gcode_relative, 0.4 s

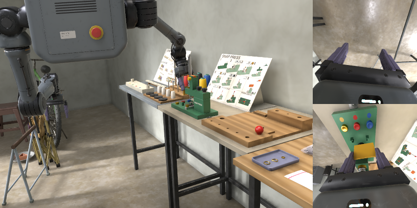R 402 -518 920, -38 -11 -92, 30 -96 -1, 59. L 469 221 821, 0 0 -100, 0 100 0, 94. Base. Camera -1126 -71 1268, 95 -16 -26, -19 -98 -7

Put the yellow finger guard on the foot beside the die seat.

T1 G91 G1 X-14.2 Y8.5 Z-26.2 A-1.0 B1.3 C-3.2 S48.8
